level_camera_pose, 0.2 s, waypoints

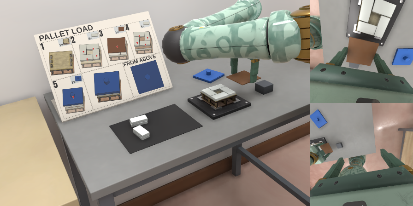R 506 194 1121, 0 100 0, 88 0 47, 110. L 252 454 975, 0 100 0, -48 0 88, 79. Camera 539, -4 48 88, 100 9 0
R626548530500600500588500547110 L563614494500600500452500588079

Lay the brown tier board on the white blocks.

L549614488500600500453500588073
